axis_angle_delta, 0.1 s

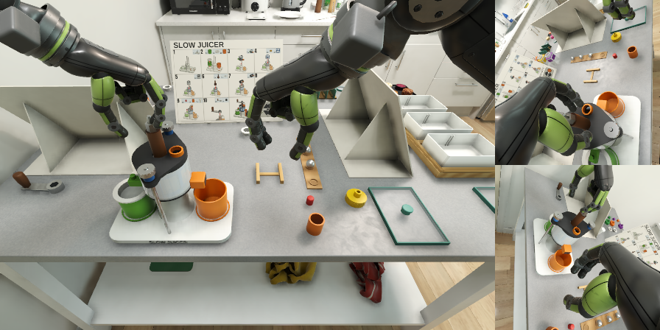R 386 -45 1128, 0 -1 -100, 57 82 -1, 35, tips 15 22 125, 24 72 126, 7 72 125, -10 40 66, -22 39 60. L 459 183 1116, 0 0 -100, -62 79 0, 40, tips 16 -19 124, 24 -74 125, 7 -74 125, -10 -40 66, -22 -39 59. Base. Head 0 41. Camera 105 1 1337, 75 0 -66, 0 -100 0

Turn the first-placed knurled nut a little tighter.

right position: 0.0 0.0 0.0; gripper: 3.5; thumb: 0.0 0.0 0.0; index: 0.0 0.0 0.0; middle: 0.0 0.0 0.0; ring: 0.0 0.0 0.0; little: 0.0 0.0 0.0
left position: 5.1 0.0 0.7; rotation: 0.00 0.01 1.00 8.9; gripper: 4.0; thumb: 0.0 0.0 0.0; index: 0.0 0.0 0.0; middle: 0.0 -0.1 0.0; ring: 0.0 0.0 0.0; little: 0.0 0.0 0.0
base: 0.0 0.0 0.0
head: -0.1 0.1
